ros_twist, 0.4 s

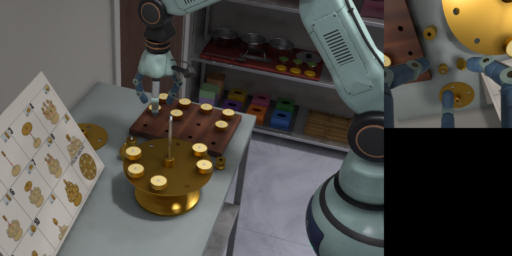R 466 -199 184, 0 1 -100, 86 51 0, 55, tips 0 -35 146, 31 18 146, -31 18 146. Base. Camera 394 942 901, -2 -82 -57, -100 -2 6

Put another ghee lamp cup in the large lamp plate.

twist: {linear: {x: -0.168, y: -0.163, z: -0.086}, angular: {x: 0.00, y: -0.01, z: -0.54}}
gripper: {position: 0.055}
thumb: {thumb_x: 0.000, thumb_y: 0.000, thumb_z: 0.000}
index: {index_x: 0.000, index_y: 0.000, index_z: 0.000}
middle: {middle_x: 0.000, middle_y: 0.000, middle_z: 0.000}
cmd_vel: {linear: {x: 0.000, y: 0.000}, angular: {z: 0.000}}
